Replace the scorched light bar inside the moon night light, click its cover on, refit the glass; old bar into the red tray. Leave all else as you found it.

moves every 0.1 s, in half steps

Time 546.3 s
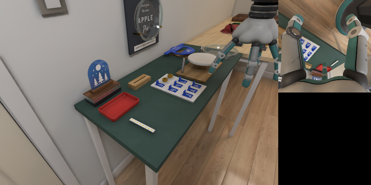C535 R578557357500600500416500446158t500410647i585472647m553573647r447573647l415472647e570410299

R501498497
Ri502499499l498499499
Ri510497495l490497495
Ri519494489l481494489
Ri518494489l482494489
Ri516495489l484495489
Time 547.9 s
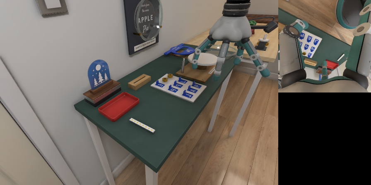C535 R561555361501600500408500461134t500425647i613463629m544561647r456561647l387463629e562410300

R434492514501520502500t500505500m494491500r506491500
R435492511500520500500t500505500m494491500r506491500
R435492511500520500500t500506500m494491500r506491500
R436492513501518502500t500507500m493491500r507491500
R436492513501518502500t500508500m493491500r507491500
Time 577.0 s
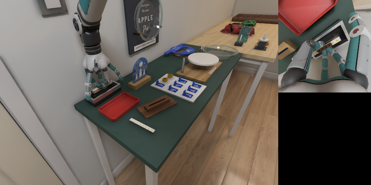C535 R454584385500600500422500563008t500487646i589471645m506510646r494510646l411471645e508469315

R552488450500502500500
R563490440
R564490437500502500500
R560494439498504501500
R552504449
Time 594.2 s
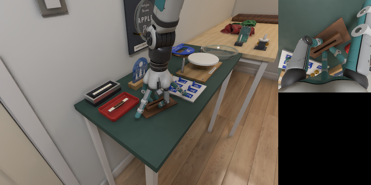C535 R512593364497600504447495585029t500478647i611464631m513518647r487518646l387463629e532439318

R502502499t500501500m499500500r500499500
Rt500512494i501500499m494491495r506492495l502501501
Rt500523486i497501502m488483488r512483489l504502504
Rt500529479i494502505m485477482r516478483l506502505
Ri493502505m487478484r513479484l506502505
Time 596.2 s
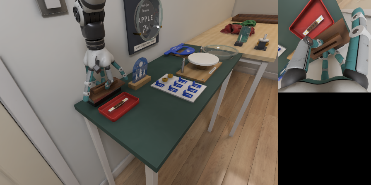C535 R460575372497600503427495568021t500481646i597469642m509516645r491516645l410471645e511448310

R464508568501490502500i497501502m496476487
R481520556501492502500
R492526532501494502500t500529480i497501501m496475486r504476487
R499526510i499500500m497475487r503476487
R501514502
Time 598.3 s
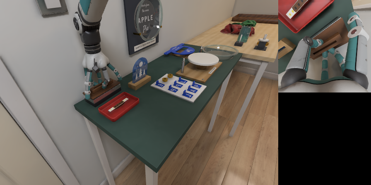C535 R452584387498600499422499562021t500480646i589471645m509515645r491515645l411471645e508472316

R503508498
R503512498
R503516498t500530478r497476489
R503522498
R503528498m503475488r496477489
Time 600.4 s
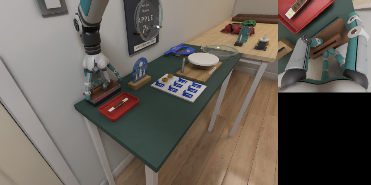C535 R452584386499600499422499562026t500477645i589471645m509518644r492518644l411471645e508472316

R507446501t500497501i524493484m505500502r495500502l477492484
R524424510503502501500
R544414517504502503500t500508496i516495488m498493497r501493497l483495488
R556410522503502505500t500500501i507498494m501500501r498500501l492498494
R562416525503502505500t500502501m500499501r500499501
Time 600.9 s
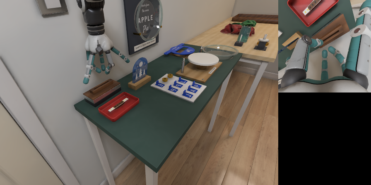C535 R460565390496600502422496563022t500480644i609465633m511515644r489515644l389464631e514454315

R569426530504504503500t500499503m501501502r499501503
R577438532504504503500t500503499i502499498m498498499r501499499
R587462537504502503500t500515492i498500501m491488493r508489493l502500501
R593484540502502503500t500501500i501499499m500499500r501500500l499499499
R593496540502502503500t500507497i499500500m497495497r504495497l500500499
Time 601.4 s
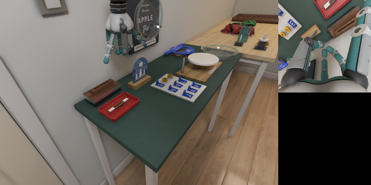C535 R481553399493600505424492565010t500487642i609464632m507510643r492511643l391464633e526441316

R589500537504502503500t500511494i499501501m494491494r507491494l501501501
R575506532504502503500t500495503i502499498m503505503r497504503l497499497
R557514525504502503500i503499497l497499497
R532522517m505509505
R512526505
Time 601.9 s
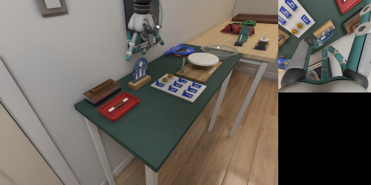C535 R497555407491599508425488566019t500482646i612464630m510514646r490514646l388464630e534441320

R503516501
hold
hold
R501498497
hold
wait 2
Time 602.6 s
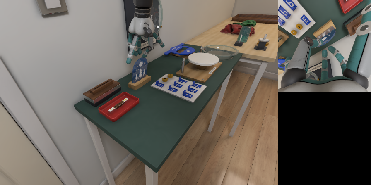C535 R498558407491599508425488566023t500480647i613463629m512516647r488516647l388463629e534442321

hold
R500524500t500502500m499499500r501498500
R497552504501502502500t500505500m497496500r503496500
R496566505t500505500
R496560505501500502500t500505500m497496500r503495500
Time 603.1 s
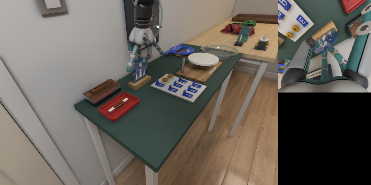C535 R497569408491599508426488566015t500485647i613463629m509513647r491513647l387463629e533448323

R498546501t500505500m497496500r503495500
R498530501t500505500m497496500r503495500
R500514500t500505500m496495500r504495500
Rt500505500m496495500r505495501
Rt500501500m495494501r503497500
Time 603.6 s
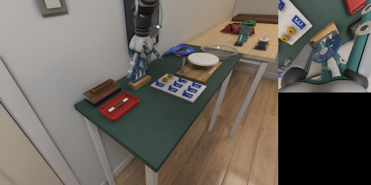C535 R496575409490599508426487566005t500490647i613463629m507509648r493508649l387463629e532454325

Rt500504497m495494499r504495496
Rt500512492i497501503m492490491r508490491l503501503
Rt500519488i495502505m489486486r512485487l505502504
R502494499t500520487i494502505m488485485r513484487l506502505
R503476496i494502505l506502505
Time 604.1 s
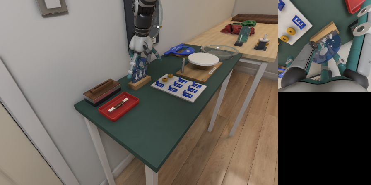C535 R496575409490599508426487566001t500492646i607465634m506507648r494507648l392465633e532454325

R503456494i494502505m488485487r512484487l506502505
R496446489i494502505l506502504
R482446485499498498500i494502504m488485488l506502504
R455454472498498497500i494502504l506502504
R430462461497498495500i494502504l506502504
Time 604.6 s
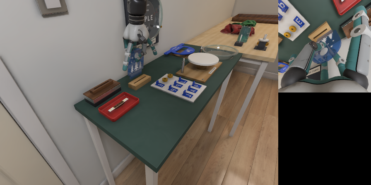C535 R490562404492599507425489565001t500492646i599468640m506507648r494507648l401468640e531445321

R416468455497498495500i493502504r512483487l506502504
R414470456495498496500m488486488l507502504
R414472456495496496500l507502503
R414474456496496497500i497501502l505502503
R418476459496498497500
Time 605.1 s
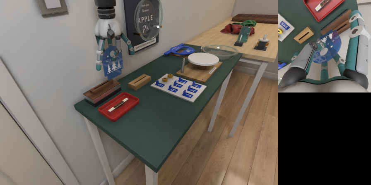C535 R466555393496600504423494564001t500492646i592470644m506507648r494507648l410471645e519445315

R424480462496498497500
R438494466498498497500
R451506474498498497500i501500499m489486489r513483486l501500500
R474516487
R494522497
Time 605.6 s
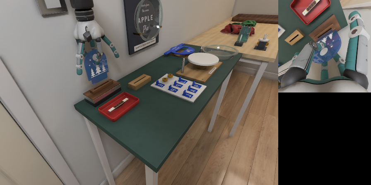C535 R453557387499600502422498563001t500492646i592470644m506507648r495507648l411471645e511450312

R502514499t500519487i498500500
hold
hold
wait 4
R504500500t501519487i499501501m489487489r513482485
R504504500
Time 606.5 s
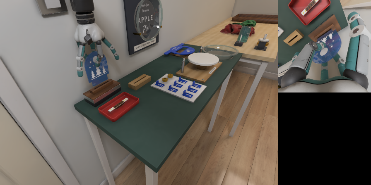C535 R453558387498600502422498563001t500492646i589471645m506507648r495507648l411471645e511452312

R505506502
R504508503500498500500
R503508501
R502508499t501519487m489488490
R503508498
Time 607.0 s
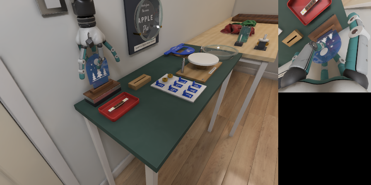C535 R453561387499600502422498562001t500492646i589471645m506507648r495507648l411471645e510454313

R503508498
R503508498
R501508497503500501500
R501508497
R502508499502500499500
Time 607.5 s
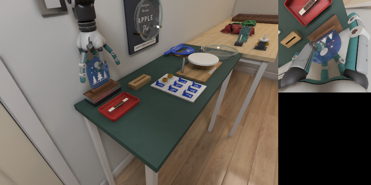C535 R453564387498600503422497562001t500492646i589471645m506507648r495507648l411471645e510455313

R503508498
R503508498t501519487m490488491r514481484
R503504498
hold
hold
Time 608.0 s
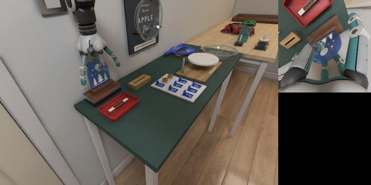C535 R453567387499600503422497562001t500492646i589471645m506508648r495507648l411471645e509456313

R502498499t501515491m492491494r510485489
Rt500505497m497497498r504495497
Rt500499500m500500499r500501500
Rm500500499
R504500500t500499499m500500499r500500499
